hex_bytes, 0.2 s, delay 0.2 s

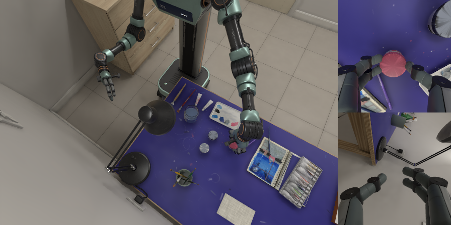R -356 796 435, 35 12 -93, 35 -94 1, 29, tips 0 -23 145, 12 22 147, -12 22 146. L 282 902 194, 0 100 -1, -33 1 95, 40, tips 0 27 145, 12 -29 146, -12 -30 146. Camera 940, -5 92 39, 100 6 0

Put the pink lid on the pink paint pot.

7FF8007FF800800800C5D8008008008008008008008008007F67F78038047E3D4ACC3800800800800800800800800800
